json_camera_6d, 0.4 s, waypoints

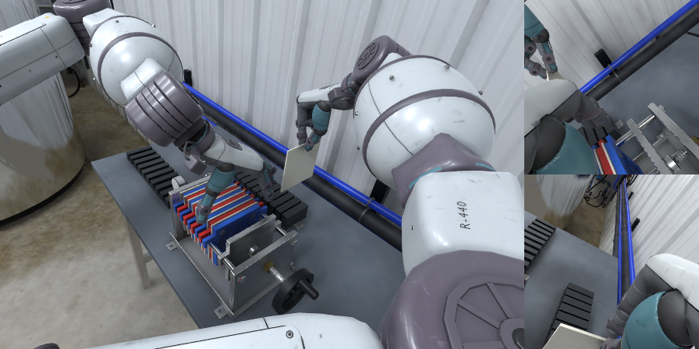R 106 -81 694, -14 75 64, -48 -62 62, 0, tips 21 47 153, 25 65 155, 9 54 80. L -49 61 593, -7 80 60, -83 28 -48, 119, tips 22 23 147, 30 -131 153, 5 -139 150. Base. Camera 605, 9 -80 -59
{"right": {"position": [0.106, -0.081, 0.694], "rotation": [-0.864, 0.226, -0.450, -0.484, -0.619, 0.618], "gripper": 0.000, "thumb": [0.021, 0.047, 0.153], "index": [0.025, 0.065, 0.155], "middle": [0.009, 0.054, 0.080]}, "left": {"position": [-0.049, 0.061, 0.593], "rotation": [0.552, 0.534, -0.641, -0.831, 0.285, -0.478], "gripper": 0.119, "thumb": [0.022, 0.023, 0.147], "index": [0.030, -0.131, 0.153], "middle": [0.005, -0.139, 0.150]}, "base": [0.000, 0.000, 0.000]}

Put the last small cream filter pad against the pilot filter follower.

{"right": {"position": [0.082, -0.098, 0.633], "rotation": [-0.834, 0.257, -0.488, -0.533, -0.603, 0.593], "gripper": 0.000, "thumb": [0.023, 0.060, 0.149], "index": [0.027, 0.053, 0.151], "middle": [0.009, 0.056, 0.078]}, "left": {"position": [-0.104, -0.002, 0.630], "rotation": [0.551, 0.533, -0.642, -0.831, 0.283, -0.479], "gripper": 0.119, "thumb": [0.023, 0.021, 0.148], "index": [0.030, -0.136, 0.150], "middle": [0.005, -0.136, 0.151]}, "base": [0.000, 0.000, 0.000]}
